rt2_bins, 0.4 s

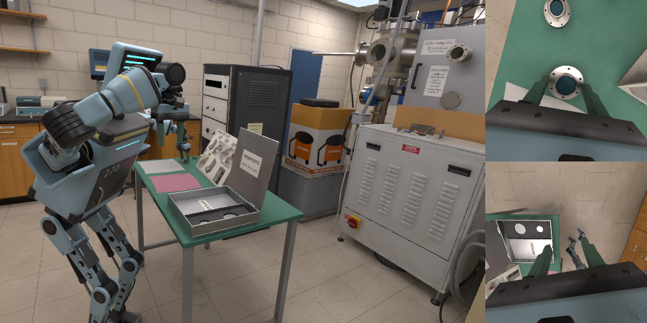R 468 -235 404, 0 0 -100, -56 -83 0, 56. L 133 705 30, 9 14 -99, 83 -55 -1, 66. Base. Camera 846 -1036 625, -16 94 -30, 98 19 8

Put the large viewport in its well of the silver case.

0 128 128 128 128 128 128 126 128 128 127 128 128 127 102 128 128 128
